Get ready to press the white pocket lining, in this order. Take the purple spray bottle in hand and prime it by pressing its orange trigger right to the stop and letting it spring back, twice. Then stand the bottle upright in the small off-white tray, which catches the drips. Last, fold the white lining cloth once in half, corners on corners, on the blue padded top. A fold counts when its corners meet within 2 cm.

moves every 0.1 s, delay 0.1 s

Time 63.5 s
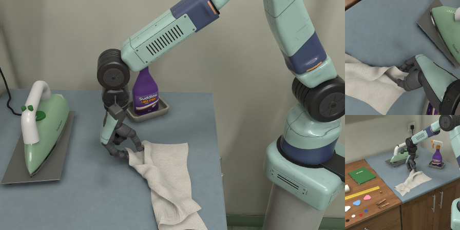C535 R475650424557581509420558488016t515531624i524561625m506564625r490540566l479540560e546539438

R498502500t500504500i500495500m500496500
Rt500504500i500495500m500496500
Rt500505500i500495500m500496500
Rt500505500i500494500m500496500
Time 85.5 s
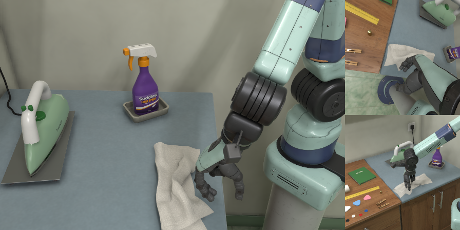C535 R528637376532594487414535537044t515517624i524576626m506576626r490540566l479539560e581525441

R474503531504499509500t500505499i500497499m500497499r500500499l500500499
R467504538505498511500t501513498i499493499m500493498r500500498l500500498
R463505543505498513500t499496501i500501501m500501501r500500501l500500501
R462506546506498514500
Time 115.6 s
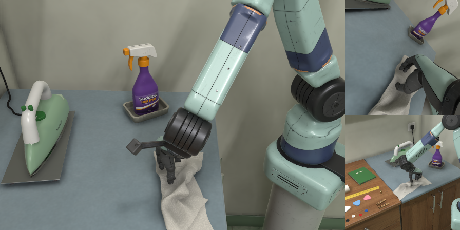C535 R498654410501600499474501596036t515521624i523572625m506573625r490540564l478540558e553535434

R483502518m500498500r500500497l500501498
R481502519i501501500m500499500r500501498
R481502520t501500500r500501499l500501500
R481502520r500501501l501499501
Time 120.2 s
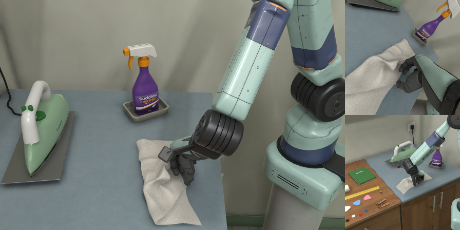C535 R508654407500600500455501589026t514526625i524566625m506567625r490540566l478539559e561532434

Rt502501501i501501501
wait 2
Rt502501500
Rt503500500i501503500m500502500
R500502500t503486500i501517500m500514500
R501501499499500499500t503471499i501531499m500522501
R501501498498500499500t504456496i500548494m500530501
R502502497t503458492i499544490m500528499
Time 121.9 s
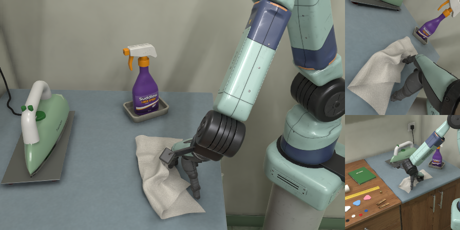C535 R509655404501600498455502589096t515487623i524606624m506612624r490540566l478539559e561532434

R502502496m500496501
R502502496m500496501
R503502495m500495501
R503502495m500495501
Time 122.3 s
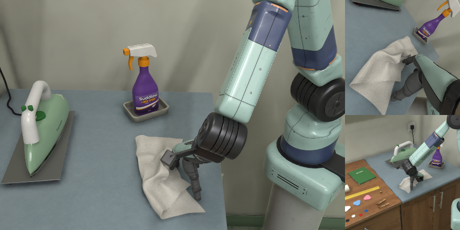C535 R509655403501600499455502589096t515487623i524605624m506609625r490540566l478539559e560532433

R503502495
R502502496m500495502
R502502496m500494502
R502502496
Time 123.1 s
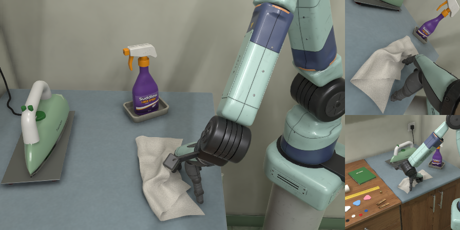C535 R511655401501600499455501589096t515487623i524604625m506608625r490540566l478539559e560532432

R502501495m500493501
R502502495i500504498
R502502495
R502502495
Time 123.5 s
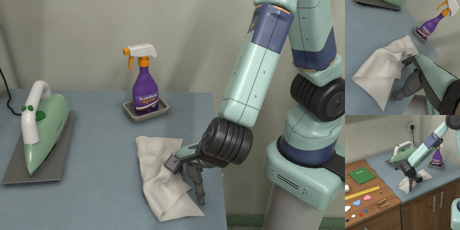C535 R511655400501600499455501589096t515487623i523604625m506605625r490540566l478539559e560532431

Ri500504498
hold
R501502498i501505498m500496502
hold
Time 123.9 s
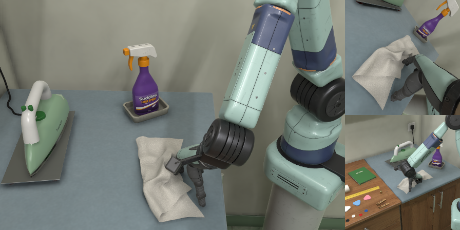C535 R512655399501600499455501589096t515487623i523605625m506605625r490540566l478539559e560533431

Ri501505497
Ri500502499m500496501
Ri500501500
hold
Ri500501500
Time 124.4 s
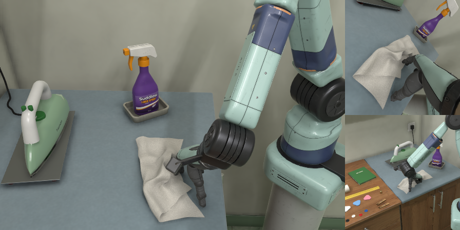C535 R512654399501600499455501589096t515487623i524605624m506606626r490540566l478539559e560533431

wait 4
Rm500496500
hold
hold
hold
Ri500502499
hold
Rm499497501
Ri500503499
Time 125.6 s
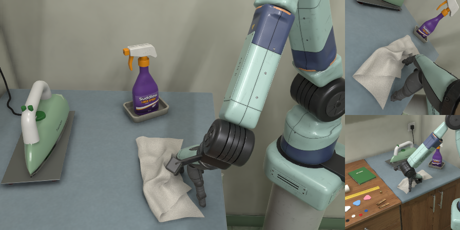C535 R512655399501600499455501589096t515487623i524604625m506606625r490540566l478539559e560533431

hold
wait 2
Ri501500500
Ri500499500
hold
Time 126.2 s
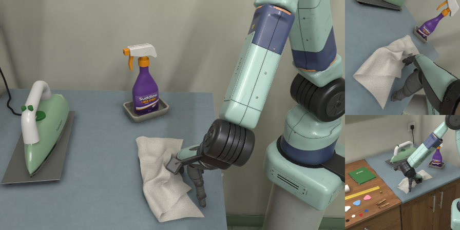C535 R512655399501600499454501589096t515487623i524606624m506606625r490540566l478539559e560533431

Rm500497501
Rm500497502
hold
Ri500503499
Ri500505498m500498501
hold
Ri500503499
Ri500502499
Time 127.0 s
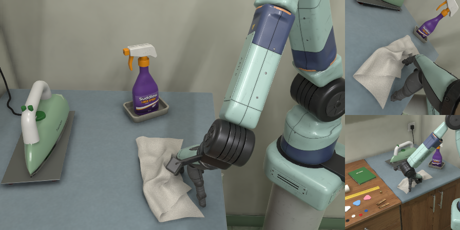C535 R512654399501600499455501589096t515487623i523604625m506606626r490540566l478539559e560533431

hold
Rm500498500
hold
hold
hold
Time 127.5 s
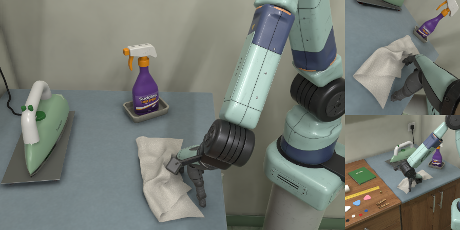C535 R512655399501600499455501589096t515487623i523606624m506606625r490540566l478539559e560533431

hold
hold
hold
hold
hold
hold
hold
hold
hold
hold
hold
hold
Rm500498501
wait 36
R499492502500500500500
R498484506501501501500
R494481515505504503500m500500501
R491485524509507504500m500501499
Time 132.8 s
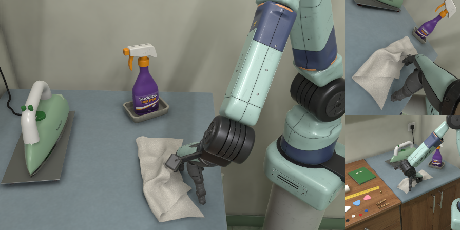C535 R511651400500600501456499590096t515487623i523606624m506605626r490540566l478539559e562531432

R488492530512509505500m500502499
R488498531512509505500m500501499
R491504525510507505500
R494508517507505503500
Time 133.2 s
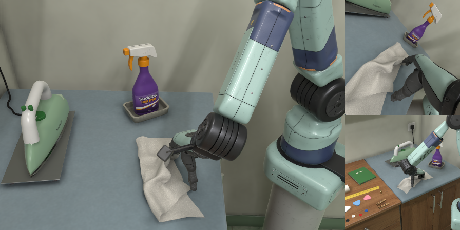C535 R508649409496599512464487592096t515487623i523606624m506606625r490540566l478539559e561532431

R497507509
R498504504502501501500
hold
hold
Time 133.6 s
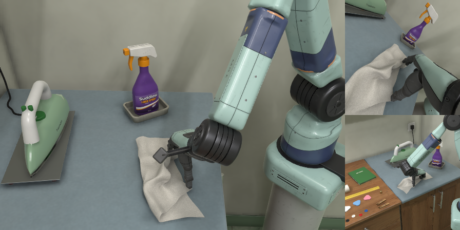C535 R506651412494598517467482593096t515487623i523606624m506606625r490540566l478539559e558533430

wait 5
R500502501
R499506501
R499507502
R500506501
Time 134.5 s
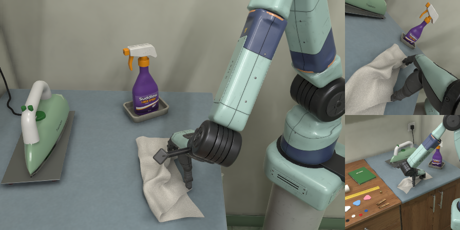C535 R506652413494598517467482593096t515487623i523606624m506606625r490540566l478539559e557534429

hold
hold
R501501498
R503500496t500501500
R506500492
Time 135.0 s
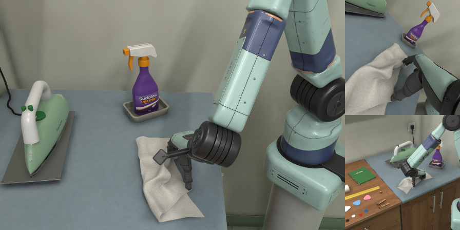C535 R506653413494598516467483593096t515488623i523606624m506606625r490540566l478539559e557534429

R509501488
R511501484
R512501482t499499499
R512501481
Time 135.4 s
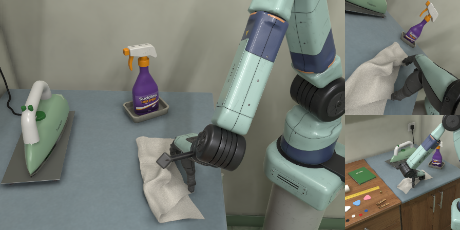C535 R509652409494598516467482593096t516490623i523606624m506606625r490540566l478539559e557534427

R512501480t499500499
R510500483t499502501
R506500489t500503501
hold
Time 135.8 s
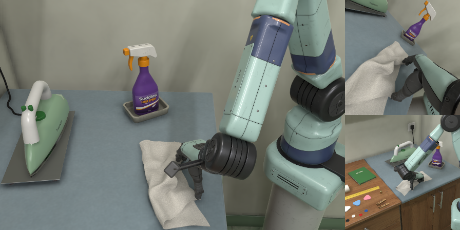C535 R513652403494598516467482593096t515492623i523606624m506606625r490540566l478539559e557535425

R501501498
Rt500499500
hold
hold
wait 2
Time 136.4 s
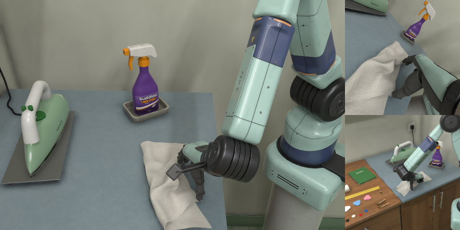C535 R513652403494598516467482593096t516494623i523606624m506606625r490540566l478539559e557535425

hold
Rt500497499
hold
Rt501497499
hold
hold
hold
hold
hold
hold
hold
hold
hold
hold
hold
hold
hold
hold
hold
hold
hold
hold
Rt501498500
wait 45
Rt502498499
hold
Rt502498500
Rt501499500
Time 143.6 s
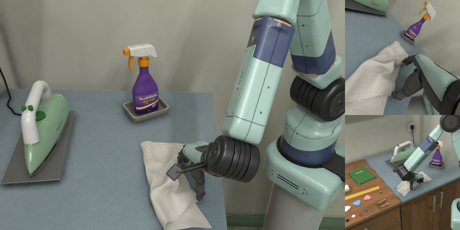C535 R513652402494598516467482593096t516494623i523606624m506606625r490540566l478539559e557535425

hold
hold
hold
hold
hold
hold
hold
Rt500499500
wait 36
Rt501499500
hold
hold
hold
hold
hold
Rt501498499
hold
hold
hold
hold
hold
Rt502498500
hold
hold
hold
hold
hold
hold
hold
hold
hold
hold
hold
hold
hold
Rt501499499
hold
hold
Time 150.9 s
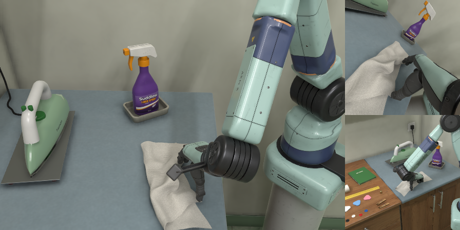C535 R513652403494598516467482593096t517493623i523606624m506606625r490540566l478539559e557535425

Rt501499500
hold
hold
hold
hold
hold
hold
hold
hold
hold
hold
hold
hold
Rt500499500
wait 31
Rt500499500
hold
hold
hold
hold
hold
hold
hold
hold
hold
hold
hold
hold
hold
hold
hold
hold
hold
hold
hold
Rt499499499
hold
hold
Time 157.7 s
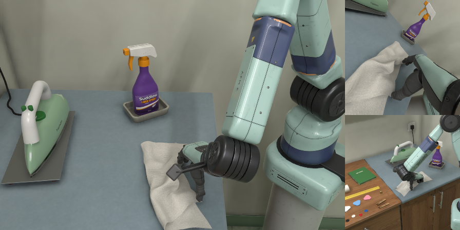C535 R513652402494598516467482593096t516493623i523606624m506606625r490540566l478539559e557535425

hold
hold
hold
hold
hold
hold
hold
hold
hold
hold
hold
hold
hold
hold
hold
hold
hold
hold
hold
hold
hold
hold
hold
hold
hold
hold
Rt500499500
hold
hold
hold
hold
hold
hold
hold
hold
hold
hold
hold
hold
hold
hold
hold
hold
hold
hold
hold
hold
hold
hold
hold
hold
hold
hold
Rt499500500
hold
hold
hold
Rt499499500
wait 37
R500497500t499517503i500486502m500490500
R500494500t499518502i500483501m500488500
R500490500m500488500
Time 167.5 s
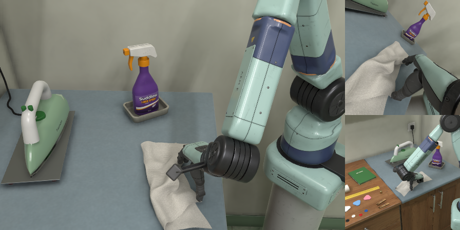C535 R513652402494598516467482593095t516494623i523603625m506604625r490540566l478539559e557535425

R500489500t500508500i500489500m500488500
R500490499499500499500t500505499i500487500m500488500
R501493498499499499500t500505499i500488500m500488500
R501496497497497499500t500506500i500495500m500488500
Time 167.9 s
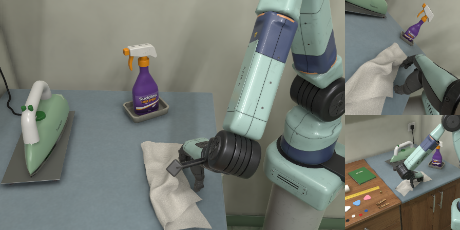C535 R513649402494599516467483593056t515513625i523581625m506586625r490540566l478539559e560534426

R502499496497496499500t500502500i500497500m500495500
R502501495496495498500t500503500m500495500
R502502495495495497500t500507499i500494499m500497499r500500499
R502502495495495497500t500501500i500499500m500498500r501500500
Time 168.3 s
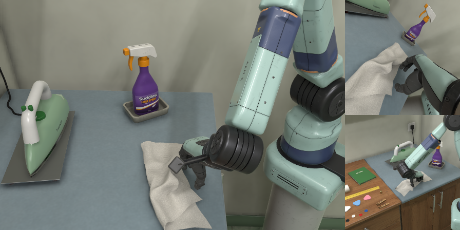C535 R514648401495599513463486592046t515516624i523577625m506578625r490540566l478539559e561533427

R502502495495495498500t500507499i500496500m500496499r500500499
R503503494495495498500t500497501i500502501m500501501r500500501
R503504494495495498500m500501500
R503505495495495497500
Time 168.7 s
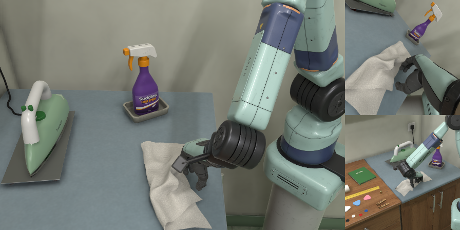C535 R514649399497600507457493590039t515520624i523574625m506575625r490540566l478539559e563531430

R502505496495495498500t500498500
R501505496496496498500
R501504497497497499500
R501503498
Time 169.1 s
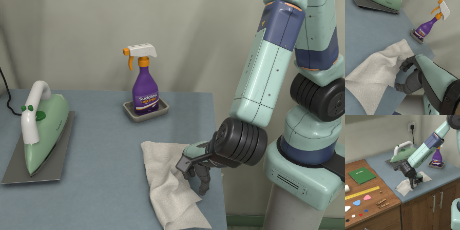C535 R515651397500600502452498588044t515517625i523576626m506576625r490540566l478539559e563531431

hold
hold
hold
R498503502500502500500
R494508505500504499500
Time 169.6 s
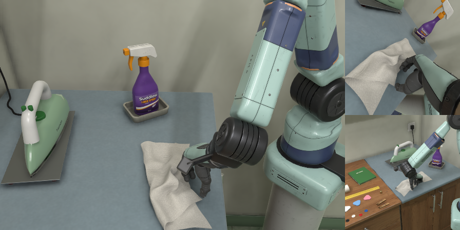C535 R515652397500600501452499587044t515517625i523576626m506576625r490540566l478539559e563531431

R493512506500505499500
R495513504500504500500
R498511502
R499508500i501501500
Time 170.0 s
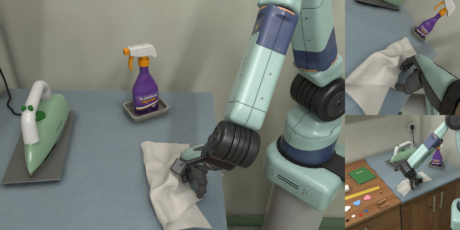C535 R514654398500600501455500590044t515517625i523575626m506576625r490540566l478539559e561532430

R500507500t501501500
R500505500
R500504500t502502500i501502500
Ri501502500
Rt502502500
Ri501502500
Rt503502500
Rt503503500
Rt503496500i501509500m500507500
R500503499502500497500t503481500i502524499m500518500
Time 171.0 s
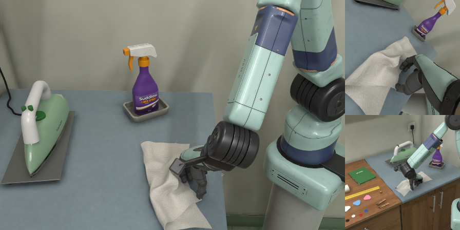C535 R514655398500600500456500590044t514517624i524576625m506576625r490540566l478539559e561532430

R500503498503500495500t504473499i501532498m500522500
R500503497t504470498i501530497m500516500
R501503496t503476496i500519496
R502502496502500499500t501487497i499503499m500504500
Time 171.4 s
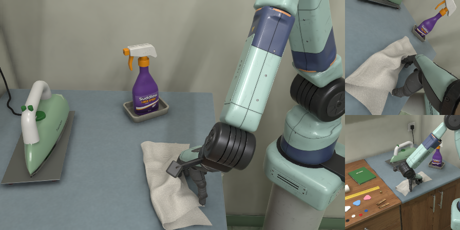C535 R514655398504600502456500590096t518491623i525609623m506596625r490540566l478539559e559533429

R502502496t499498500i499492503m500504501
R502503496t497512504i499493503m500497501r500500499
R502503497t497522505i499494502m500492500r500500498l500500499
R502503496t498529504i499491502m500487499r500500497l501500497
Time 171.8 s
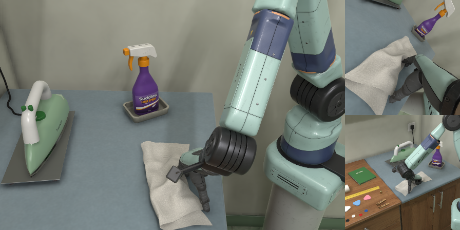C535 R514655397504600504456498590096t517488623i524605625m506599625r490540566l478539559e558534428

R503503497t500534502i499487503m500484499r500500497
R503504497t501526501m500490500r500500497
R503504497501500500500t501515500i500493502m500497501r500500497l501501498
R503504497t501505499i500496501r500500497l501501498
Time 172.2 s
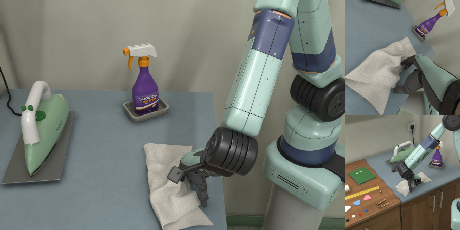C535 R515654395505600503456500590066t514509626i523598626m506583625r490540562l479539556e558534428

R503504497t501500499i500498500m500502500r500500497l500501498
R503504497t501498499i500497499r500500497l500500498
R503503496i500496499m500499499r500501498l500501498
R503503496m500498500l500501499
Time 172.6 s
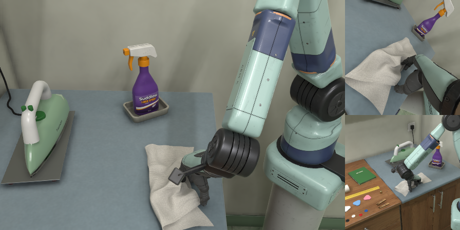C535 R515654395504600503456499590064t515512625i523597626m506585625r490540560l479540554e558534427

R502503496t500498500i501496500m500497501r500501501l500500501
R502503497m500497501r500500503l500499503
Rm500498500
Ri500498500m500498500r500500503l500499503
